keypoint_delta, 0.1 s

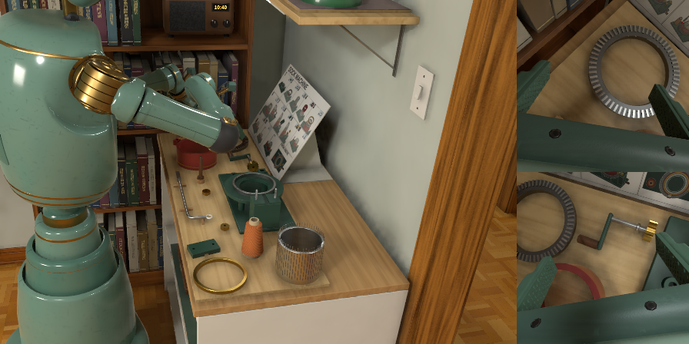R -55 737 1638, 41 81 42, 71 0 -70, 110. L -164 763 1824, 46 76 46, 72 -1 -70, 110. Base. Camera 882, 3 48 88, 100 -6 0

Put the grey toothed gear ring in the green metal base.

R500512500 L500512500
